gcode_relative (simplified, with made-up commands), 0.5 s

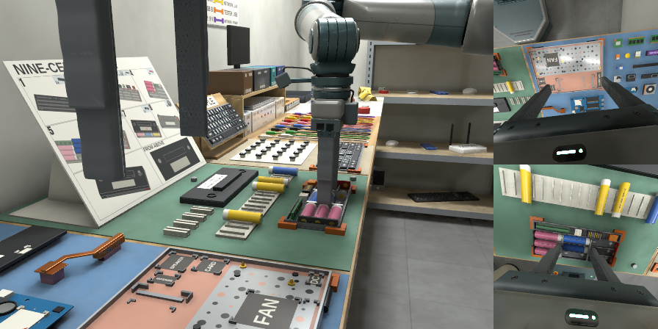R 442 41 33, 0 0 -100, -3 -100 0, 72. L 530 496 214, 0 0 -100, 0 100 0, 128. Base. Camera 376 781 277, 27 -93 -26, -96 -28 -1

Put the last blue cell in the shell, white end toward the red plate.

T1 G91 G1 X3.6 Y-5.3 Z21.8 A0.1 B-0.4 C4.5 S71.9
